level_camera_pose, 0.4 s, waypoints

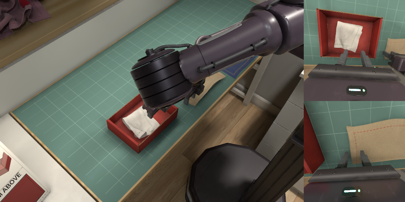R 186 963 762, 0 100 5, 66 -4 75, 37. L 35 863 622, -9 97 20, 67 -9 74, 40. Base. Camera 979, 2 79 61, 100 -3 0
R546741440500600505566496575037 L509716406491597520567491574040 B500500500

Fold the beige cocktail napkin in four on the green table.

R546742440
